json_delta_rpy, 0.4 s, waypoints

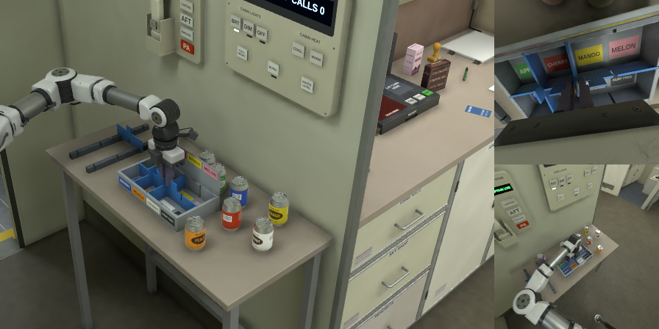R 714 -138 65, 0 0 -100, 14 -99 0, 11. Base. Camera 5 -1488 1152, 49 67 -56, 82 -57 4

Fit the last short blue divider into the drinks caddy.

{"arm": {"position": {"x": 0.2, "y": 7.5, "z": 40.4}, "rotation": {"roll": 0.1, "pitch": 0.1, "yaw": 0.5}, "grip": 0.20}, "base": {"forward": 0.0, "left": -0.6, "turn_left": 0.0}}
